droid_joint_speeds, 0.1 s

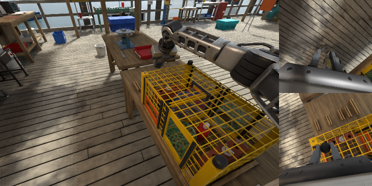R joints 85 31 -77 58 -112 71 29, 680 -253 1046, 48 -1 -88, -3 -100 -1, 30. L joints 100 97 -85 125 -83 102 59, 289 400 1069, 0 0 -100, 50 -87 0, 32. Torso joints 461. Base. Head -13 40. Camera 123 -19 1344, 75 -17 -64, -23 -97 0

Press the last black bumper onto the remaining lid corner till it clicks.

[0.03, -0.24, 0.02, -0.16, 0.09, -0.05, -0.33, 0.81, 0.00, 0.00, 0.01, 0.01, 0.00, 0.01, 0.02, 0.70, 0.000, 0.000, 0.000, 0.00, 0.00, 0.00]
